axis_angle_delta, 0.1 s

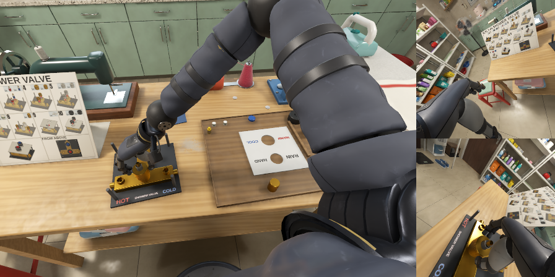R 489 -10 83, 0 0 -100, 37 93 0, 49, tips 15 15 124, 24 78 125, 6 79 125, -10 40 66, -22 39 60. L 291 467 313, 0 0 -100, -98 -18 0, 96, tips 15 12 123, 21 -106 124, 4 -106 125, -13 -107 122, -28 -104 102. Base. Head -30 50. Camera 116 -38 594, 56 -32 -77, -50 -87 0

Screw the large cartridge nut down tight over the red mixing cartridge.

right position: 0.0 -0.1 0.0; rotation: 0.00 0.00 1.00 3.5; thumb: 0.0 -0.1 0.0; index: 0.0 0.0 0.0; middle: -0.1 0.0 0.0; ring: 0.0 0.0 0.0; little: 0.0 0.0 0.0
left position: 0.0 -0.1 0.0; thumb: 0.0 0.0 0.0
base: 0.0 0.0 0.0
